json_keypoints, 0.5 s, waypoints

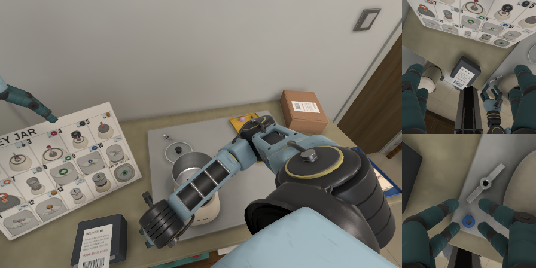R 329 -121 53, 32 -7 -95, -20 -98 0, 24, tips 19 -20 131, 19 20 131, -19 20 131, -19 -20 131. L 577 1 380, 0 0 -100, 0 -100 0, 112, tips 19 66 131, 19 -66 131, -19 -66 131, -19 66 131. Base. Head -46 46. Camera 110 -60 659, 47 -50 -72, -72 -69 0
{"right": {"points": [291.0, -113.0, 166.6, 333.3, -99.5, 53.0, 324.4, -142.4, 53.0], "thumb": [18.7, -20.3, 131.1], "index": [18.6, 19.7, 130.8], "middle": [-18.6, 20.0, 131.0], "ring": [-18.6, -20.5, 131.0]}, "left": {"points": [577.5, 0.2, 500.5, 577.2, -65.3, 380.3, 577.2, 66.4, 380.6], "thumb": [18.6, 66.1, 131.0], "index": [18.6, -66.1, 131.0], "middle": [-18.6, -66.1, 131.0], "ring": [-18.6, 66.1, 131.0]}, "base": [0.0, 0.0, 0.000], "head": [-0.810, 0.807]}

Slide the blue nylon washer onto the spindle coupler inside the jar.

{"right": {"points": [289.5, -113.3, 147.3, 331.8, -99.7, 33.7, 322.9, -142.6, 33.7], "index": [18.6, 20.1, 130.9], "middle": [-18.6, 19.9, 131.0]}, "base": [0.0, 0.1, 0.000]}
